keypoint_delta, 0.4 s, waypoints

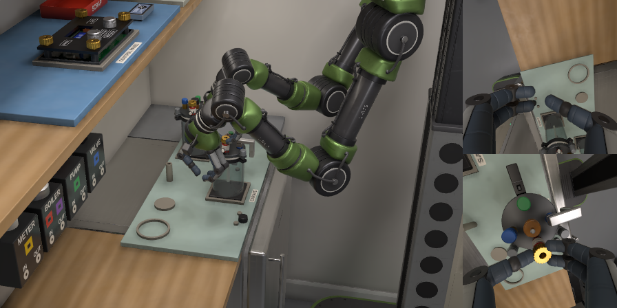R -13 912 1700, 14 99 -6, 90 -15 -40, 13, tips 0 -14 128, 12 16 131, -12 16 130. L -66 870 1440, 0 100 0, -86 -1 52, 13, tips 0 16 129, 12 -15 131, -12 -15 130. Base. Camera 1117, 0 49 87, 100 0 0

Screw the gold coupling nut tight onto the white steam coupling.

R501510500511498496488502506t500513492i500487493m500487493 L500500500495501502503501497t500499499i500501500m500500500 B500500500
